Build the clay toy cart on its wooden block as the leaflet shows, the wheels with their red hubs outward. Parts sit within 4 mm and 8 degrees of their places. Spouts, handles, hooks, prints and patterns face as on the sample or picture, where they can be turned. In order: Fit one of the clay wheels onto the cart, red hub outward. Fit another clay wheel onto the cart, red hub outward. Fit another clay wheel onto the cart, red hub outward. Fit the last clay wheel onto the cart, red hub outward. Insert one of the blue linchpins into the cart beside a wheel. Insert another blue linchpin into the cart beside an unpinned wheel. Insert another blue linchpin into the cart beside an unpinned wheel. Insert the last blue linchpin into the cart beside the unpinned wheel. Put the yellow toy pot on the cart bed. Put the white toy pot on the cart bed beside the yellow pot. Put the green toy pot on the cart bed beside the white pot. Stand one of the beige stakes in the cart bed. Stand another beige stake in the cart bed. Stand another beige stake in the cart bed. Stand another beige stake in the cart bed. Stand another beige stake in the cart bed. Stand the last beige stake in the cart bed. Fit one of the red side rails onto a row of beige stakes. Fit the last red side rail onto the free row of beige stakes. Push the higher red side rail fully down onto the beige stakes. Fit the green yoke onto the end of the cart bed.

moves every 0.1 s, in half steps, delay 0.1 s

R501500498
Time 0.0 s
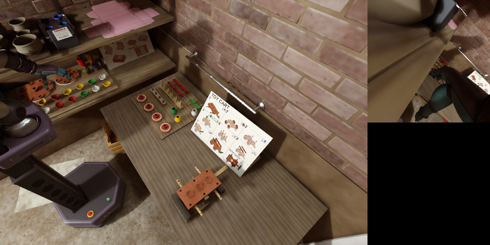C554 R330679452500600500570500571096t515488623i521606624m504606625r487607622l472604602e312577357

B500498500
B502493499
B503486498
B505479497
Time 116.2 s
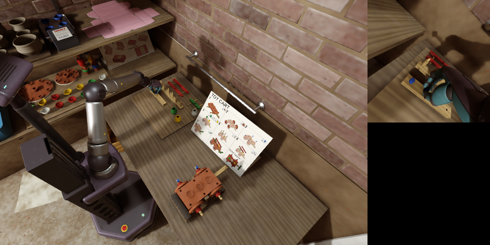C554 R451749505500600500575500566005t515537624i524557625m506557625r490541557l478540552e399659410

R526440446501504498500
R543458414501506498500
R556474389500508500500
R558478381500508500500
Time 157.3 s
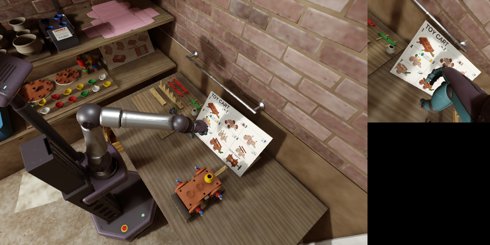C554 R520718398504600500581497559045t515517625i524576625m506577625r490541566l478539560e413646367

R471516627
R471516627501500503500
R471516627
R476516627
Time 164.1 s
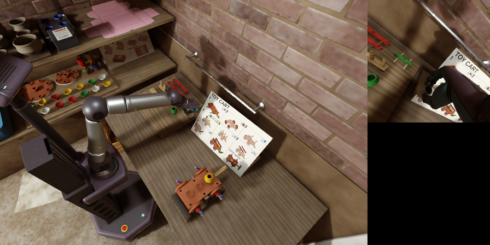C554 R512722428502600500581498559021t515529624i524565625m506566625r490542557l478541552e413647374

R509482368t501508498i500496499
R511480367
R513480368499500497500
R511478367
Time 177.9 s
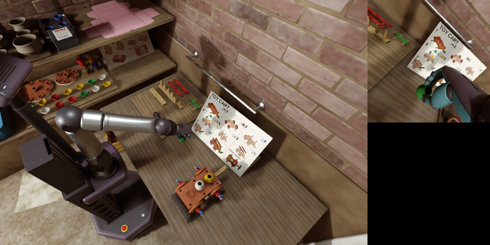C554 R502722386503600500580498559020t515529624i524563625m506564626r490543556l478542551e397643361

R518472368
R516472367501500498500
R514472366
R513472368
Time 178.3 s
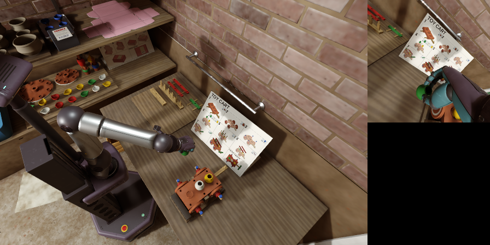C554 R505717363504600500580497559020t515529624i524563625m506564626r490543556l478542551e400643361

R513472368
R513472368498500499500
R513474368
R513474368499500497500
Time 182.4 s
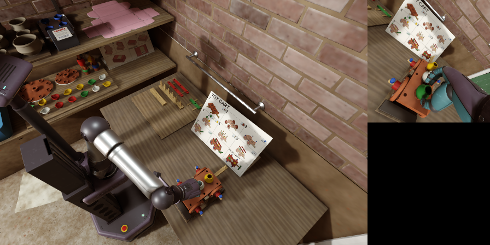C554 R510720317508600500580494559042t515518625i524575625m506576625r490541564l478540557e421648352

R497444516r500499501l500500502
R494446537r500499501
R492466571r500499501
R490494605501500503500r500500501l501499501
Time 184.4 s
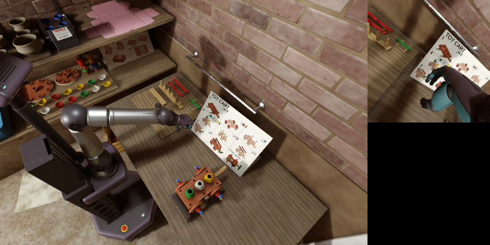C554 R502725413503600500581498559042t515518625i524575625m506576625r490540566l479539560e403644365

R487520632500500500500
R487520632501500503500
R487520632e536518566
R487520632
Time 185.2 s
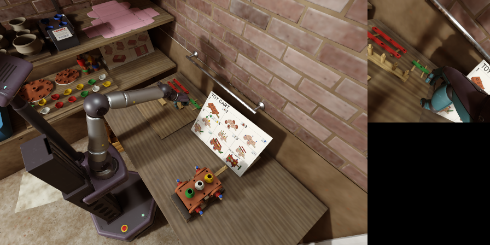C554 R498732460501600500581499559042t515518625i524575625m506576625r490540566l479539560e416651388

R491534593
R494548558
R497556527
R499554508
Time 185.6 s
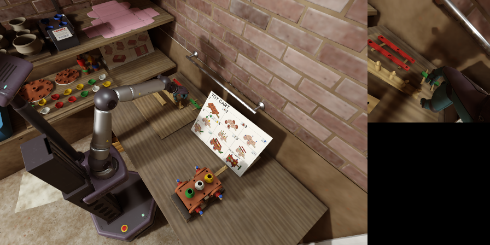C554 R497740476500600500581500559042t515518625i524575625m506576625r490540566l479539560e419656398

R500550500
R500544496
R499530497
hold
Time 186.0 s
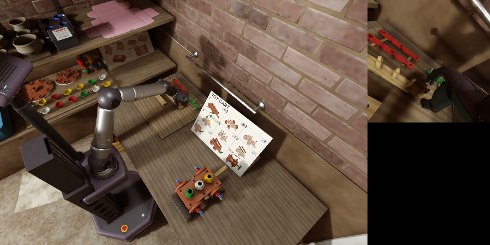C554 R497748476500600500581500559042t515518625i524575625m506576625r490540566l479539560e420658400

hold
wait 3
R500496496
R501496494
hold
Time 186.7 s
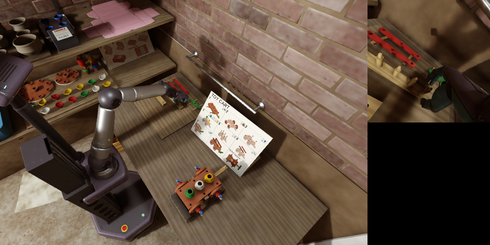C554 R497749476500600500581500559042t515518625i524575625m506576625r490540566l479539560e420658400

hold
hold
Rt500506500i500496500m500495500
hold
Ri500496500m500495500
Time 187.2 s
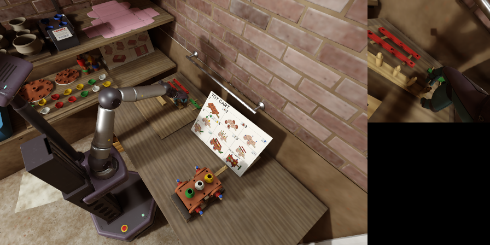C554 R497749476500600500581500559035t515522625i524573625m506572625r490540566l479539560e420658400

Rt500505500i500496500m500495500
Rt500504500i500496500m500495500
Rt500505500i500496500m500495500
Rt500505500i500496500m500495500
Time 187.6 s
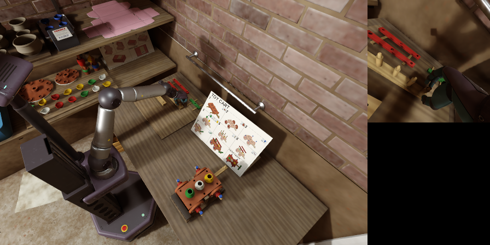C554 R497749476500600500581500559025t515527625i524568625m506566625r490540566l479539560e420658400

Rt500505500i500496500m500495500
Rt500505500i500496500m500495500
Rt500505500i500496500m500495500
Rt500505500i500496500m500495500
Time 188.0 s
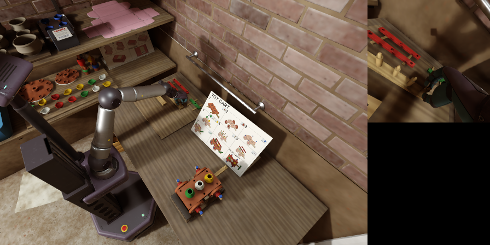C554 R497749476500600500581500559014t515533625i524563625m506560625r490540566l479539560e420658400

Rt500505500i500496500m500495500
Rt500505500i500495500m500495500
Rt500500499i500495500m500500499
Rt500500499i500495500
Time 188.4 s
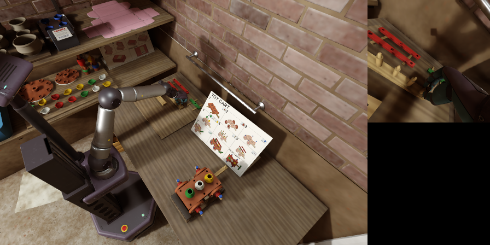C554 R497749476500600500581500559008t515535625i524558626m506558626r490540566l479539560e420658400

Rt500506498i499499499m500497498
Rt501512497i499499499m500494499r500500498l500501498
Rt501513497i499499499m500494499r500500497l501500497
Rt501511497i499496498
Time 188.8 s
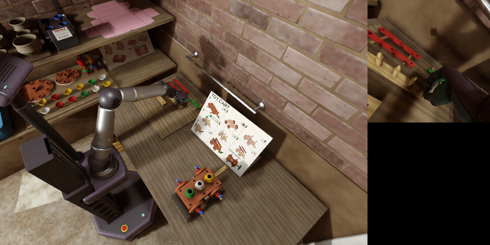C554 R497749476500600500581500559006t515537624i524559625m506557626r490540564l479539558e420658400

Rt501509497r500500497l501500497
Rm500494497r500500497
Rl500500497
Ri499496499r500500497l500500498
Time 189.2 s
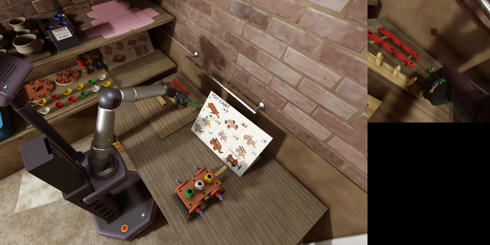C554 R497749476500600500581500559006t516537624i524559625m507557625r490540561l479539555e420658400

hold
R499496497t500510497r500501497l500501498
R499478497i499495499
R500456496l500501498
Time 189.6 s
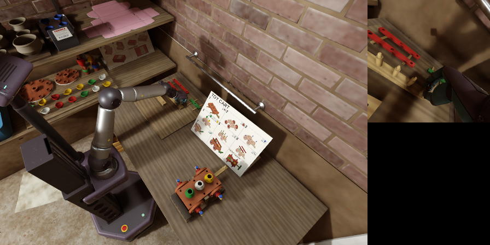C554 R497748476500600500581500559006t516537624i524559625m507557625r491541558l479540553e420658400

R506436483t499511497m499494497r499501498
R511432461l500501499
R525440426
R533456397
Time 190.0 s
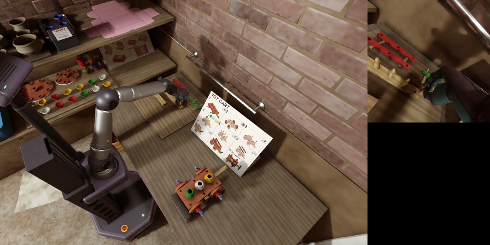C554 R498737471500600500581500559006t515537625i524559626m506556625r490542556l478541551e419654393

R538468375r500502499l500501499
R541472369
R541472369
R541472369
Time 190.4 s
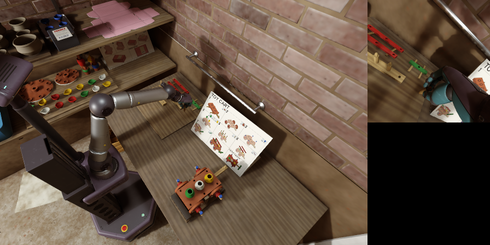C554 R506732449500600500581500559005t515537625i524559626m506556625r490543555l478542551e418649381

R541472369
R539472369501500498500
R541470369
R541472369
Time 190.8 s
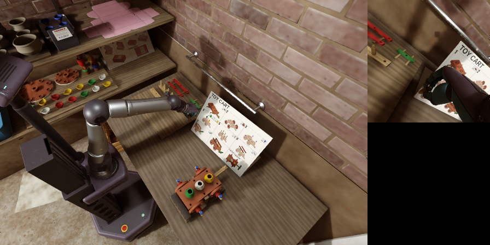C554 R513727426501600501581499559005t515537625i524559626m506556625r490543555l478542550e416647371

R540472371
R540472371
R541472369
R541472369
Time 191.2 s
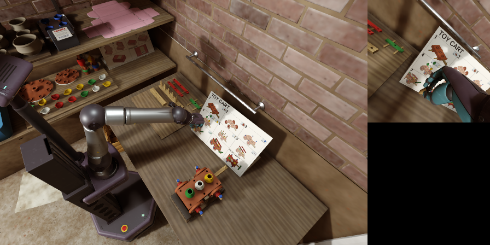C554 R521722400501600501581499559005t515537625i524559626m506556625r490543555l478542550e417646365

R541472369
R540472371
R538472370501500498500
R540472371
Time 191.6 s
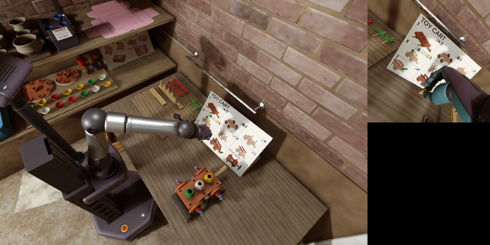C554 R527718380501600501581498559005t515537625i524559626m506556625r490543555l478542550e420647360

R539472369
R541472369
R538472370
R540472371
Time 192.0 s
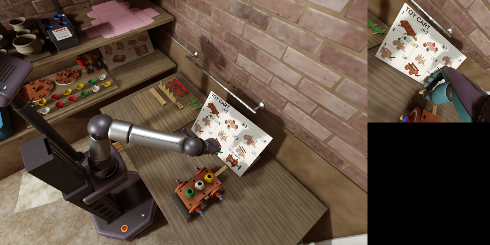C554 R535713357502600501580498559005t515537625i524559626m506556625r490543555l478542550e428650354

R540472371
R538476375
R532492389501500498500t499510497m500493497
R523514414
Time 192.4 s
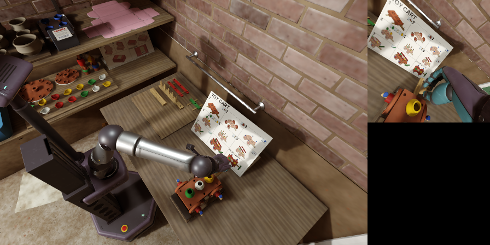C554 R542710334502600501580497559006t515537625i524558626m506556625r490543555l478542550e438657345

R512532448
R505540478
R500530496
hold
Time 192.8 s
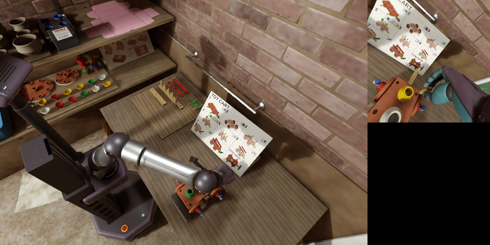C554 R544715329502600502580497559006t515537625i524558626m507556625r490543555l478542550e441659342

Rm499492496
hold
Rt499511496
Rt499512496
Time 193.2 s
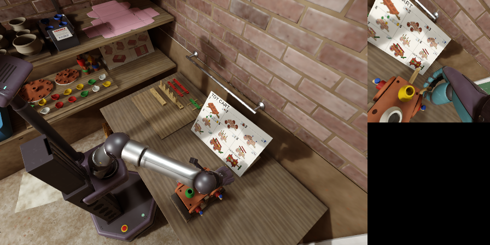C554 R544716329502600501580497559005t515537625i524558625m506556625r490543555l478542550e441659342

hold
R497498503
R496498505
hold
hold
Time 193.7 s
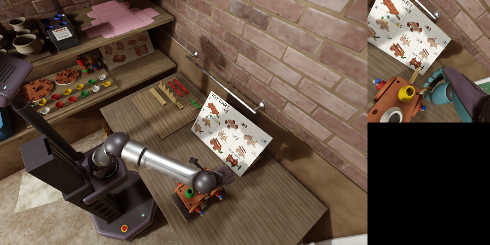C554 R544716329502600501580497559005t515537625i524558625m506556625r490543555l478542550e440659342

hold
R496510498501500498500
R495522496503500497500
R495528496
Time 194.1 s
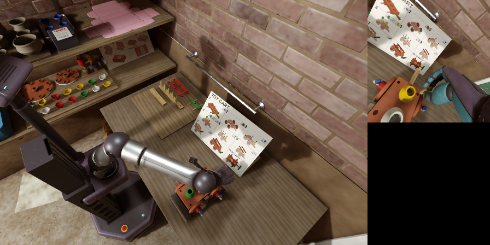C554 R543718329503600503580496559005t515537625i524558625m506556625r490543555l478542550e440659342

R496524498
R497514501
hold
hold
